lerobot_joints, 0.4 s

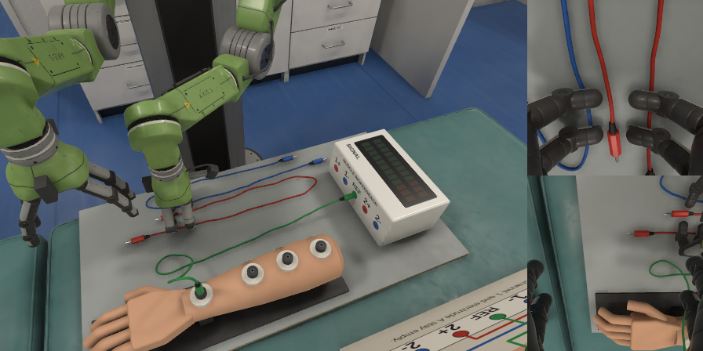R joints 15 -28 86 57 116 153 10, 440 -298 160, 0 0 -100, 0 100 0, 126, tips 18 -74 147, 18 74 147, -18 74 147, -18 -74 147. L joints -49 18 9 75 45 -127 -95, 389 -154 7, 0 0 -100, 99 -15 0, 20, tips 18 18 131, 18 -18 130, -18 -18 130, -18 18 131. Torso joints 637. Base. Camera 827 -140 612, -60 24 -76, 37 93 0
{"right_j1.pos": 15.5, "right_j2.pos": -28.5, "right_j3.pos": 86.0, "right_j4.pos": 57.2, "right_j5.pos": 115.6, "right_j6.pos": 153.0, "right_j7.pos": 10.1, "right_grip.pos": 100, "right_thumb_x.pos": 18.4, "right_thumb_y.pos": -73.9, "right_thumb_z.pos": 146.7, "right_index_x.pos": 18.4, "right_index_y.pos": 73.7, "right_index_z.pos": 146.7, "right_middle_x.pos": -18.4, "right_middle_y.pos": 73.7, "right_middle_z.pos": 146.7, "right_ring_x.pos": -18.4, "right_ring_y.pos": -73.7, "right_ring_z.pos": 146.7, "left_j1.pos": -48.6, "left_j2.pos": 17.7, "left_j3.pos": 9.3, "left_j4.pos": 74.8, "left_j5.pos": 45.3, "left_j6.pos": -127.0, "left_j7.pos": -94.8, "left_grip.pos": 16, "left_thumb_x.pos": 18.1, "left_thumb_y.pos": 18.1, "left_thumb_z.pos": 130.7, "left_index_x.pos": 18.4, "left_index_y.pos": -18.3, "left_index_z.pos": 130.4, "left_middle_x.pos": -18.4, "left_middle_y.pos": -17.9, "left_middle_z.pos": 129.9, "left_ring_x.pos": -18.4, "left_ring_y.pos": 18.3, "left_ring_z.pos": 130.5, "t1.pos": 636.8, "forward.pos": 0.0, "left.pos": 0.0, "turn_left.pos": 0.0}

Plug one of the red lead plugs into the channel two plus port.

{"right_j1.pos": 15.6, "right_j2.pos": -28.3, "right_j3.pos": 86.1, "right_j4.pos": 56.9, "right_j5.pos": 115.6, "right_j6.pos": 153.1, "right_j7.pos": 10.0, "right_grip.pos": 100, "right_thumb_x.pos": 18.4, "right_thumb_y.pos": -73.8, "right_thumb_z.pos": 146.7, "right_index_x.pos": 18.4, "right_index_y.pos": 73.6, "right_index_z.pos": 146.7, "right_middle_x.pos": -18.4, "right_middle_y.pos": 73.6, "right_middle_z.pos": 146.7, "right_ring_x.pos": -18.4, "right_ring_y.pos": -73.6, "right_ring_z.pos": 146.7, "left_j1.pos": -48.7, "left_j2.pos": 17.8, "left_j3.pos": 9.1, "left_j4.pos": 74.7, "left_j5.pos": 44.9, "left_j6.pos": -126.5, "left_j7.pos": -94.9, "left_grip.pos": 9, "left_thumb_x.pos": 18.1, "left_thumb_y.pos": 14.0, "left_thumb_z.pos": 130.6, "left_index_x.pos": 18.4, "left_index_y.pos": -13.4, "left_index_z.pos": 130.4, "left_middle_x.pos": -18.4, "left_middle_y.pos": -14.1, "left_middle_z.pos": 130.9, "left_ring_x.pos": -18.4, "left_ring_y.pos": 13.3, "left_ring_z.pos": 130.5, "t1.pos": 636.4, "forward.pos": 0.0, "left.pos": 0.0, "turn_left.pos": 0.0}
